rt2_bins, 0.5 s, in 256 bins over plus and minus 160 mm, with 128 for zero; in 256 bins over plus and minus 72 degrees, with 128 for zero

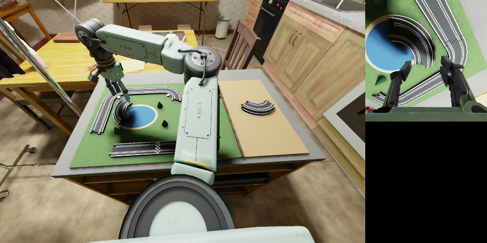R 732 240 913, 1 0 -100, 61 79 0, 66. Base. Head -4 52. Camera 231 -5 1330, 61 -4 -79, -7 -100 0

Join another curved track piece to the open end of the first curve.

0 124 127 122 128 128 133 115 128 128 128 128 128
